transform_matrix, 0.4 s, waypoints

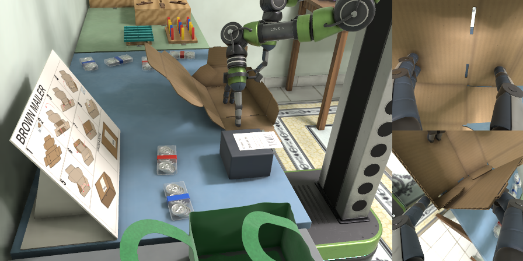R 362 -113 895, 69 14 -71, 70 -38 60, 96, tips 0 -58 146, 12 54 147, -12 55 147. L 441 102 816, 1 0 -100, 1 100 0, 126, tips 0 75 146, 12 -74 147, -12 -74 146. Base. Camera 722 1138 1416, -13 -83 -54, -99 14 2
right matrix: 0.189 0.701 0.688 0.362 0.915 -0.381 0.137 -0.113 0.358 0.603 -0.713 0.895; gripper: 0.096; thumb: 0.000 -0.058 0.146; index: 0.012 0.054 0.147; middle: -0.012 0.055 0.147
left matrix: -1.000 0.007 0.014 0.441 0.006 1.000 -0.004 0.102 -0.014 -0.004 -1.000 0.816; gripper: 0.126; thumb: 0.000 0.075 0.146; index: 0.012 -0.074 0.147; middle: -0.012 -0.074 0.146
base: 0.000 0.000 0.000

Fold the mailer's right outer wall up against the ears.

right matrix: 0.098 0.707 0.700 0.371 0.954 -0.268 0.137 -0.090 0.285 0.654 -0.701 0.899; gripper: 0.093; thumb: 0.000 -0.056 0.145; index: 0.012 0.055 0.146; middle: -0.012 0.056 0.147
left matrix: -1.000 0.004 0.014 0.439 0.004 1.000 0.009 0.103 -0.014 0.009 -1.000 0.808; gripper: 0.117; thumb: 0.000 0.072 0.146; index: 0.012 -0.067 0.149; middle: -0.012 -0.071 0.148
